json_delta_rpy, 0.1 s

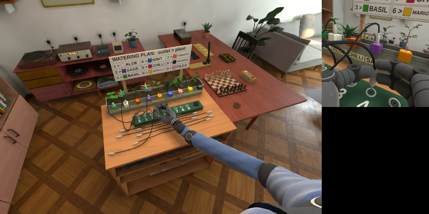R 899 -97 95, 86 51 -7, 51 -85 11, 1, tips 0 -13 159, 15 8 160, -15 12 162. Base. Camera 135 -18 920, 68 -10 -73, -14 -99 0

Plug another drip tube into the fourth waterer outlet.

{"arm": {"position": {"x": -0.7, "y": -0.4, "z": -2.4}}}
